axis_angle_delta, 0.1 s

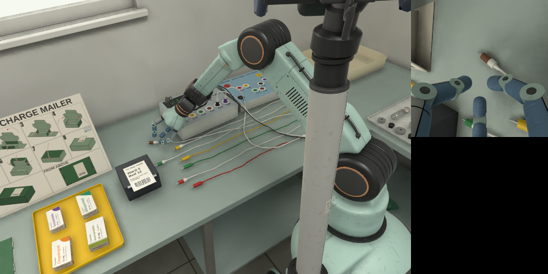R 596 277 58, 32 57 -76, -38 -66 -65, 23, tips 0 -20 146, 17 10 147, -17 10 146. Base. Camera -252 528 785, 67 -36 -65, -52 -85 -6

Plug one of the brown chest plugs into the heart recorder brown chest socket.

position: 1.0 0.3 -0.6; rotation: 0.00 0.00 -1.00 1.5; gripper: 2.0; thumb: 0.0 0.2 -0.1; index: -0.3 -0.2 -0.1; middle: 0.2 -0.1 -0.1
base: 0.0 0.0 0.0
